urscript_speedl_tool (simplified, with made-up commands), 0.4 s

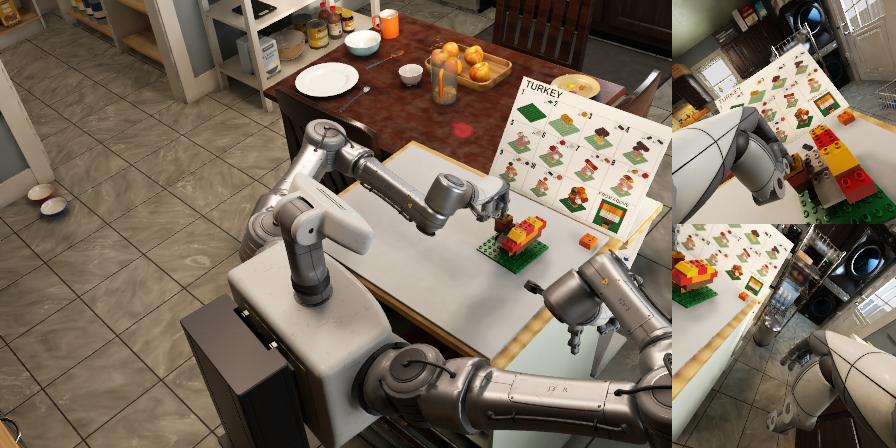R 373 1135 866, 0 100 0, 80 0 60, 74, tips 11 6 134, 25 96 135, 7 96 135, -11 43 71. L 281 1175 1286, 30 94 16, -69 33 -64, 0, tips 23 -48 87, 19 -51 134, 6 -47 80, -11 -44 71. Base. Camera 1291, -8 67 74, 99 11 0

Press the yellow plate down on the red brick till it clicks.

right: speedl(in_tool([0.000, 0.000, 0.000, 0.00, 0.00, 0.00]), a=5)
right: rq_move(71)
right: set_thumb([0.000, 0.000, 0.000])
right: set_index([0.000, 0.000, 0.000])
right: set_middle([0.000, 0.000, 0.000])
right: set_ring([0.000, 0.000, 0.000])
left: speedl(in_tool([0.003, 0.005, 0.013, 0.00, 0.00, 0.00]), a=5)
left: rq_move(255)
left: set_thumb([0.000, 0.000, 0.000])
left: set_index([0.000, 0.000, 0.000])
left: set_middle([0.000, 0.000, 0.000])
left: set_ring([0.000, 0.000, 0.000])
set_base([0.000, 0.000, 0.000])
